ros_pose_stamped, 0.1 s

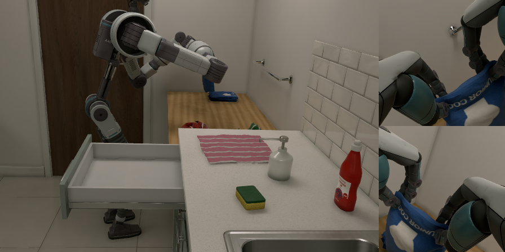R 669 179 1082, 32 24 -91, 94 2 34, 6, tips 23 48 151, 29 73 154, 6 75 153. L 698 292 1085, 32 -15 -94, -86 38 -35, 4, tips 23 -49 152, 30 -73 154, 5 -73 154. Base. Camera -419 -2109 1503, 37 87 -33, 93 -38 5
right_pose: {position: {x: 0.6685, y: 0.1790, z: 1.0823}, orientation: {x: 0.669, y: 0.714, z: 0.204, w: 0.036}}
right_gripper: {position: 0.0059}
right_thumb: {thumb_x: 0.0226, thumb_y: 0.0479, thumb_z: 0.1507}
right_index: {index_x: 0.0294, index_y: 0.0733, index_z: 0.1539}
right_middle: {middle_x: 0.0060, middle_y: 0.0750, middle_z: 0.1532}
left_pose: {position: {x: 0.6979, y: 0.2922, z: 1.0852}, orientation: {x: -0.537, y: 0.824, z: -0.151, w: 0.097}}
left_gripper: {position: 0.0037}
left_thumb: {thumb_x: 0.0226, thumb_y: -0.0487, thumb_z: 0.1519}
left_index: {index_x: 0.0297, index_y: -0.0727, index_z: 0.1542}
left_middle: {middle_x: 0.0053, middle_y: -0.0729, middle_z: 0.1535}
base: {forward: 0.0000, left: 0.0000, turn_left: 0.000}

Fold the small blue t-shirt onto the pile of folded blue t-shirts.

right_pose: {position: {x: 0.6764, y: 0.1965, z: 1.0810}, orientation: {x: 0.678, y: 0.711, z: 0.184, w: 0.014}}
right_gripper: {position: 0.0000}
right_thumb: {thumb_x: 0.0226, thumb_y: 0.0538, thumb_z: 0.1487}
right_index: {index_x: 0.0291, index_y: 0.0672, index_z: 0.1515}
right_middle: {middle_x: 0.0061, middle_y: 0.0740, middle_z: 0.1531}
left_pose: {position: {x: 0.7069, y: 0.3101, z: 1.0838}, orientation: {x: -0.536, y: 0.831, z: -0.126, w: 0.083}}
left_gripper: {position: 0.0000}
left_thumb: {thumb_x: 0.0232, thumb_y: -0.0584, thumb_z: 0.1487}
left_index: {index_x: 0.0291, index_y: -0.0648, index_z: 0.1519}
left_middle: {middle_x: 0.0055, middle_y: -0.0704, middle_z: 0.1525}
base: {forward: 0.0000, left: -0.0001, turn_left: 0.000}
